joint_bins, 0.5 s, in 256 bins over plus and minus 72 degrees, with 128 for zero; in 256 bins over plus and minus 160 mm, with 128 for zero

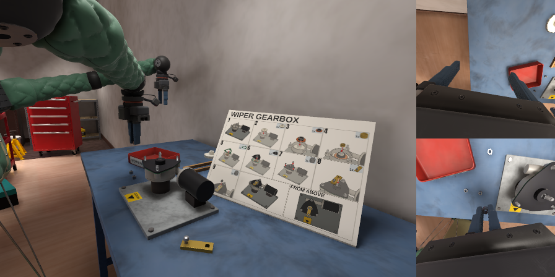R joints 115 50 -107 127 -76 83 -134, 600 -166 1012, 0 -1 -100, 48 -88 1, 12. L joints 106 48 -91 95 102 -100 48, 810 275 1123, 0 0 -100, 0 -100 0, 110. Torso joints 584. Camera 518 -903 1183, 44 87 -22, 90 -44 3

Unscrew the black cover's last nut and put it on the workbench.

120 106 126 129 120 116 159 17 128 128 128 128 128 128 128 255 127
